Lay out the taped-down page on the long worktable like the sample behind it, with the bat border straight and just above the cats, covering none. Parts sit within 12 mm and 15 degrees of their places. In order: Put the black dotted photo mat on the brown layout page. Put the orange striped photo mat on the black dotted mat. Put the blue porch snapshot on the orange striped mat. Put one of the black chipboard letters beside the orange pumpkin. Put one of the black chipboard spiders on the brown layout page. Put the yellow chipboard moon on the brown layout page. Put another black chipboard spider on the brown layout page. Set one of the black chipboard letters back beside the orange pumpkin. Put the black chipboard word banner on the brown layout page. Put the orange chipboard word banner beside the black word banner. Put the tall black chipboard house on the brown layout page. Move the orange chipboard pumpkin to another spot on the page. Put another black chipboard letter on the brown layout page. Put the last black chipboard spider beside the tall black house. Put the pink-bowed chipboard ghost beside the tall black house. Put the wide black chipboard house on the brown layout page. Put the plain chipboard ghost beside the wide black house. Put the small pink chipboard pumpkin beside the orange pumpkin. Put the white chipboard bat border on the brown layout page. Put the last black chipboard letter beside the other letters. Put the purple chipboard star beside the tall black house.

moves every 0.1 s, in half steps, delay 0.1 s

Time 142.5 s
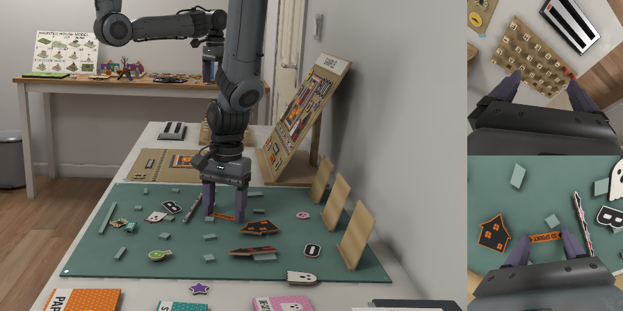C516 R499599476500600500409500541061e507464437 L484556662500600500447500585094e409511611

R501468498
R501464498
R500476500
hold
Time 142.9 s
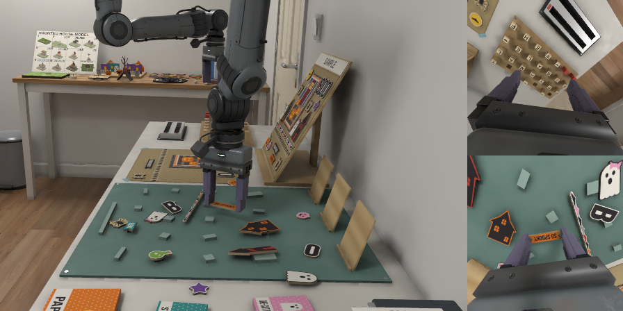C516 R500593476500600500409500541061e509458435 L484556662500600500447500585094e409511611

hold
hold
R493496510500504500500
R481490524500510500500
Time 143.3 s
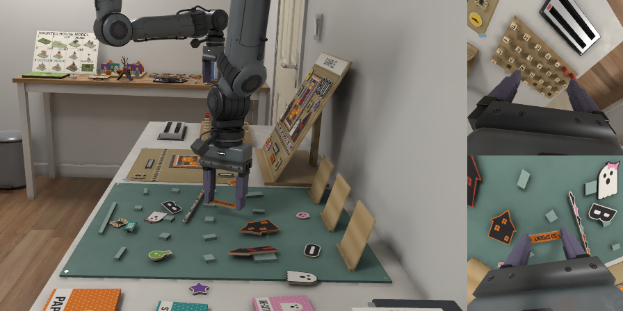C516 R499592476500600500409500541061e509458435 L484556662500600500447500585094e409511611

R463490546500518500500
R451494567500526500500
R441498582500530500500
R436500587500532500500e478558522
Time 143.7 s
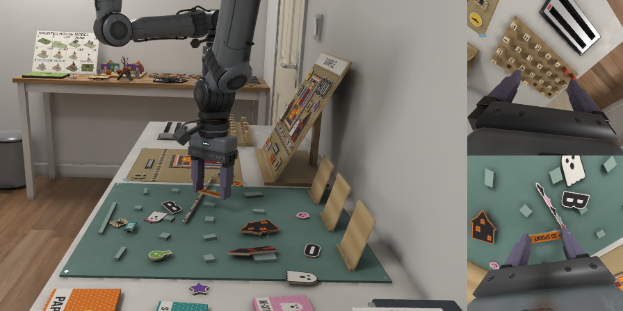C516 R490591488500600500417500555061e507462436 L484556662500600500447500585094e409511611

R433500589500534500500
R434500590500536500500
R433500589500534500500
R434500587500534500500
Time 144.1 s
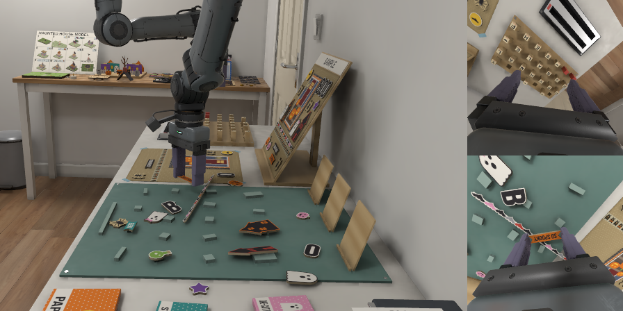C516 R475591508500600500434500576061e500476442 L484556662500600500447500585094e409511611

R434500587500534500500
R435500588500534500500e454562551
R434500590500534500500
R434500590500534500500
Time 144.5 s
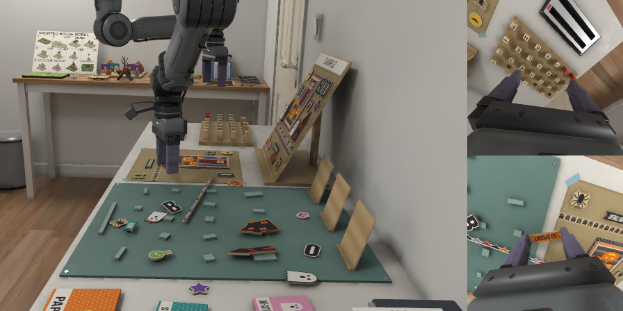C516 R461591528500600499457501590061e488491451 L484556662500600500447500585094e409511611

R433506589502534501500
R434514586501534498500
R439518581501532498500
R447520574500528500500
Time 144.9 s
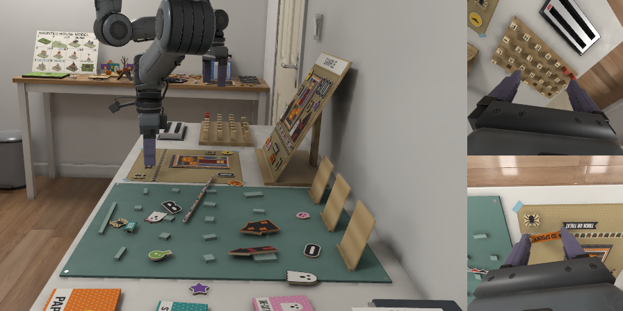C516 R444593550500600500485500599061e476505472 L484556662500600500447500585094e409511611

R460524552500520500500
R476526530502512501500
R491524513502506501500
R498520504e497502510
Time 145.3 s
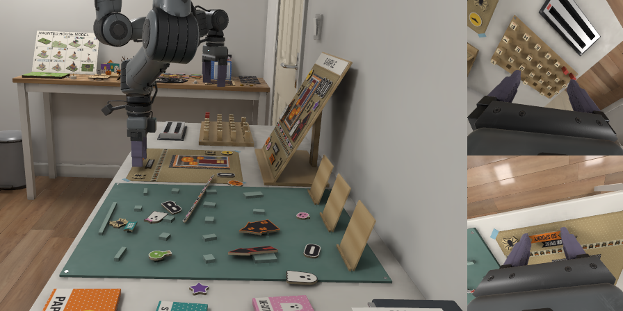C516 R438598558500600500496500600061e470508481 L484556662500600500447500585094e409511611

R498514499e502502505
R502508501500500500510
R500502500500500500506
R500500500
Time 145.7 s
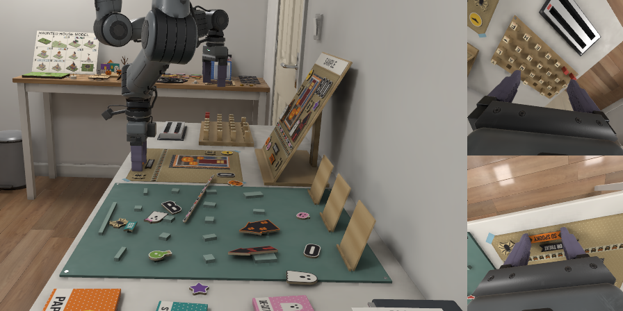C516 R438601558500600500496500600061e469509482 L484556662500600500447500585094e409511611

hold
hold
hold
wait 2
R501492498
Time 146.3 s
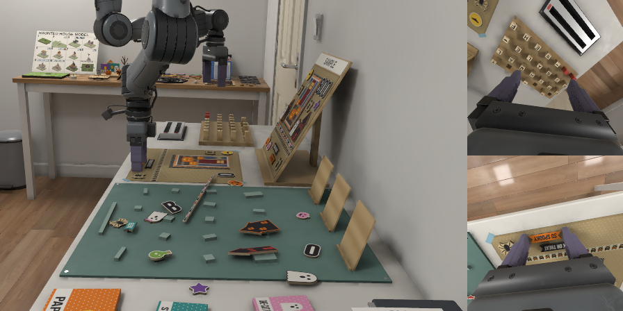C516 R438601558500600500496500600067e469509482 L484556662500600500447500585094e409511611

R502482496500500500513
R508474488
R517468475500502500500
R531470451500506500500
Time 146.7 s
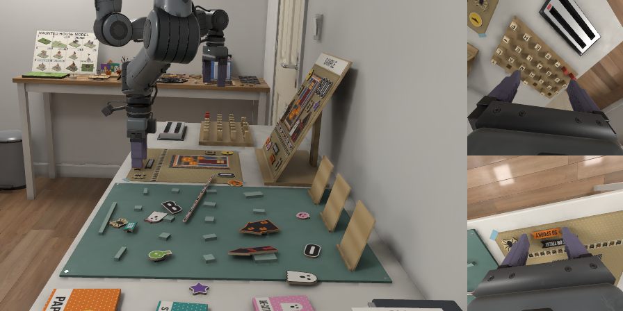C516 R439597557500600500496500600067e471508480 L484556662500600500447500585094e409511611

R545474429500508500500
R556482412500510500500
R562488408500510500500e517450408
R561494405498510499500e512444414
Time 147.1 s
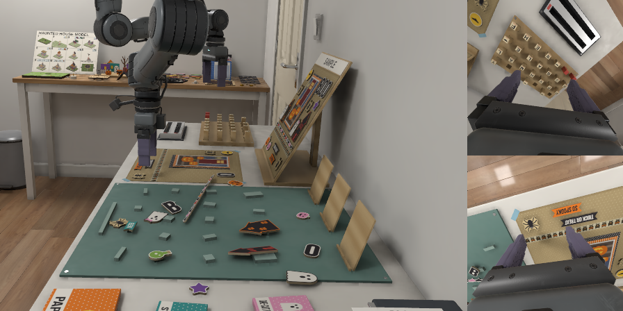C516 R448591542500600500502500600080e476501464 L484556662500600500447500585094e409511611

R563498406498510499500e505440420
R561500405500510500500e506438425
R561500405500510500500e514436433
R564500404500510500500e522436444
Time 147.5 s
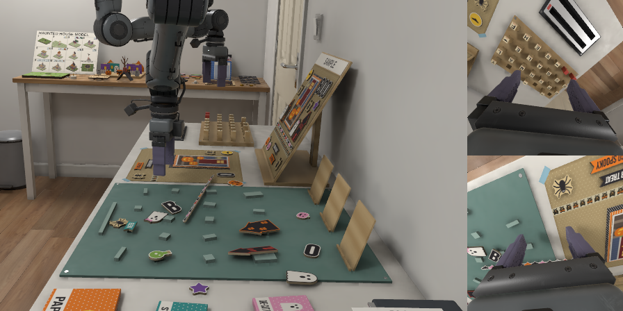C516 R464590518500600500511500599080e479484442 L484556662500600500447500585094e409511611

R563502406500512500500e531436451
R561502405500512500500e539436459
R562500404500510500500
R562500404500510500500
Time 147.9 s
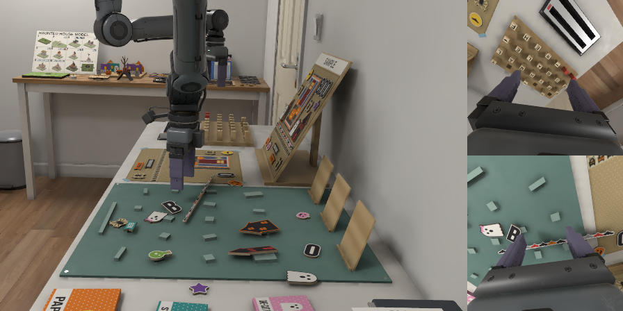C516 R476591500500600500518500598080e484474434 L484556662500600500447500585094e409511611

R561500405500510500500
R561500405500510500500
R563500406500510500500
R563500406498510499500
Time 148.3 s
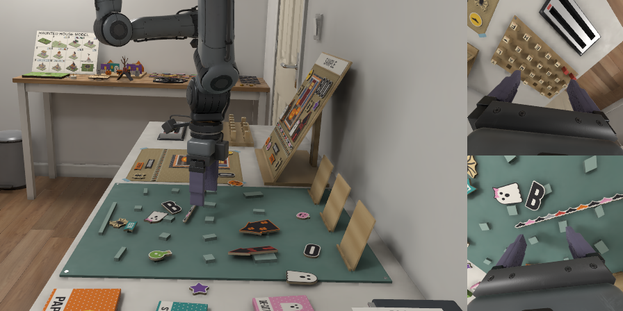C516 R490590478500600500526500597080e494460429 L484556662500600500447500585094e409511611

R561500405498510499500
R561500405500510500500
R563500406500510500500
R557502413500510500500
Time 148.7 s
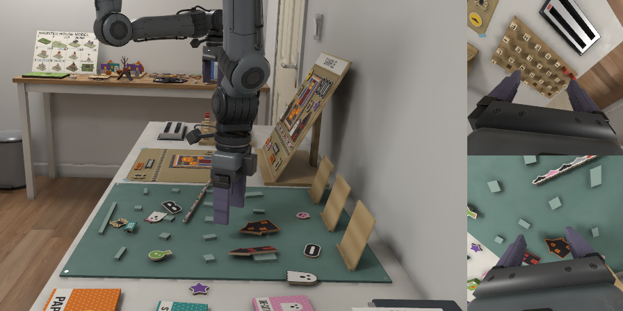C516 R504590457500600500533500594080e501450428 L484556662500600500447500585094e409511611

R550504422500510500500
R537508445
R522512466500502500500
R507510486500502500500
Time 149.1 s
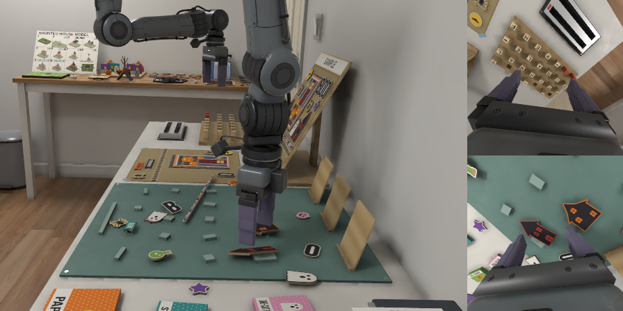C516 R516592440500600500540500592080e503449428 L484556662500600500447500585094e409511611

hold
hold
hold
R498500499500490500508
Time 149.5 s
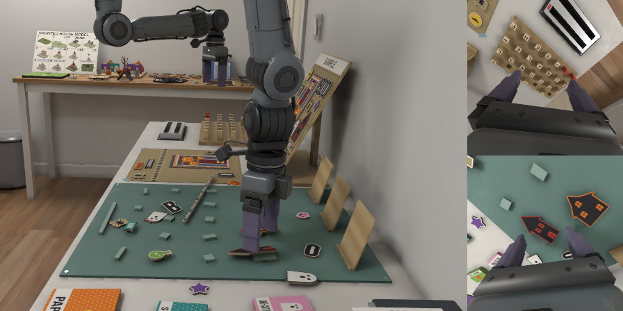C516 R516593438500600500540500591080e502449428 L484556662500600500447500585094e409511611

R498500499500476500500
R500500500498456499500
R500500500498436499500
R498500499500422500500
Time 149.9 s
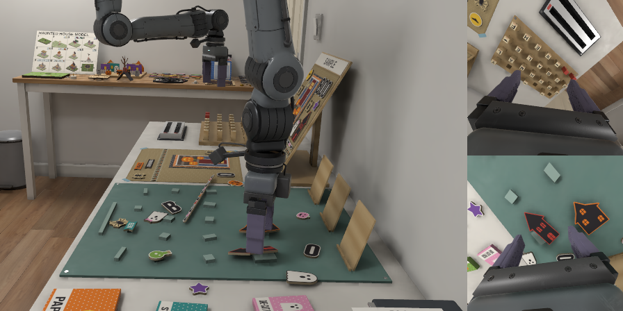C516 R516593438500600500516500599088e503449429 L484556662500600500447500585094e409511611

R498500499500416500500
R498502499500416500500
R496502500500414500500
R496500498500414500500
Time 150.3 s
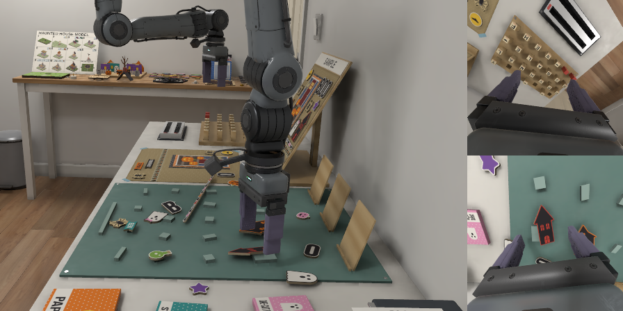C516 R516593438500600500453500588088e504449429 L484556662500600500447500585094e409511611

R498500499500414500500
R498500499500420500500
R496502498500430500500
R498508499500448500500
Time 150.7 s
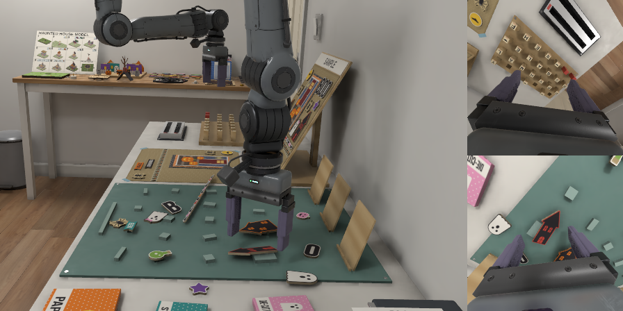C516 R515593438500600500410500544088e505448430 L484556662500600500447500585094e409511611

R500516500500468500500
R499520502500486500500
R497522501
R500520500
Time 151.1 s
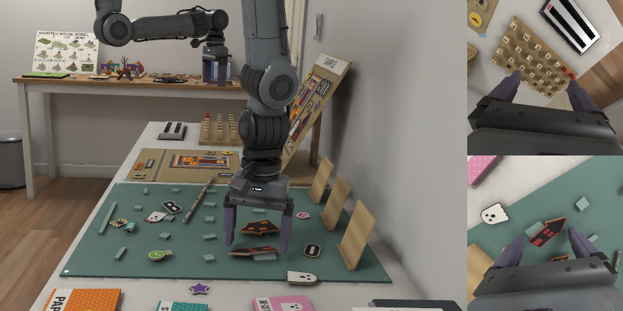C516 R515596438500600500403500524088e504451430 L484556662500600500447500585094e409511611

R500518500
R501512498
R500506500500500500480
hold
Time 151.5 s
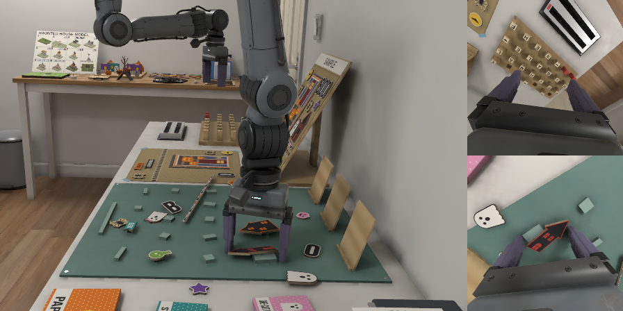C516 R515600438500600500403500524088e502456431 L484556662500600500447500585094e409511611

hold
hold
hold
hold
